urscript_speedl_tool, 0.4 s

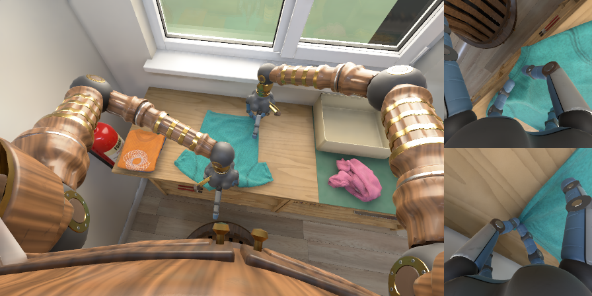R 179 837 626, 0 100 0, -99 0 16, 0, tips 0 -9 180, 116 0 177, 0 8 179, -115 0 177. L -2 844 274, -1 100 0, -99 -1 17, 30, tips 0 25 179, 146 0 158, 0 -25 178, -143 0 160. Base. Camera 1710, 0 88 47, 100 0 0

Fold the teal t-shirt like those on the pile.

speedl(in_tool([0.000, 0.000, 0.000, 0.00, 0.00, 0.00]), a=5) # right
rq_move(255) # right
set_thumb([0.000, 0.000, 0.000]) # right
set_index([0.000, 0.000, 0.000]) # right
set_middle([0.000, 0.000, 0.000]) # right
set_ring([0.000, 0.000, 0.000]) # right
speedl(in_tool([0.000, 0.000, 0.018, 0.00, 0.00, 0.00]), a=5) # left
rq_move(215) # left
set_thumb([0.000, 0.000, 0.000]) # left
set_index([0.000, 0.000, 0.000]) # left
set_middle([-0.001, 0.000, 0.002]) # left
set_ring([0.000, 0.000, 0.000]) # left
set_base([0.000, 0.000, 0.000])
